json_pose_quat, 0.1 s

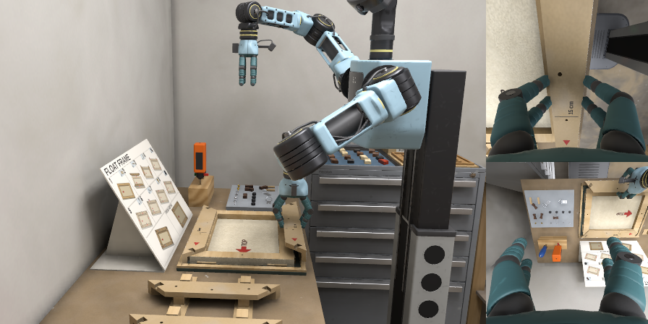R 431 -245 433, 0 0 -100, 0 100 0, 112, tips 19 -66 131, 19 66 131, -19 66 131, -19 -66 131. L 284 44 42, -1 0 -100, -100 0 1, 43, tips 19 29 130, 19 -30 131, -19 -30 131, -19 29 131. Base. Camera 365 1299 503, 5 -97 -22, -100 -5 1
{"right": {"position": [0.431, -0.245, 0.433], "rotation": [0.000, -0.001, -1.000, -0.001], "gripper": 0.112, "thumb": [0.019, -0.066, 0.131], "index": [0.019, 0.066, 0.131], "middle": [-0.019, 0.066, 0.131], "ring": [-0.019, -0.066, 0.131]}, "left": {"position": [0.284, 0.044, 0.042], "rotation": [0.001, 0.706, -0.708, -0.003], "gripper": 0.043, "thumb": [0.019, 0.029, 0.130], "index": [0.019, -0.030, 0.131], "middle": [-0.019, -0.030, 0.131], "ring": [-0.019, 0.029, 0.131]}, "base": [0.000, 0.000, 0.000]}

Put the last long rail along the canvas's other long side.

{"left": {"position": [0.285, 0.045, 0.041], "rotation": [0.001, 0.705, -0.709, 0.000], "gripper": 0.028, "thumb": [0.019, 0.000, 0.119], "index": [0.019, 0.015, 0.108], "middle": [-0.019, 0.015, 0.108], "ring": [-0.019, -0.015, 0.108]}}
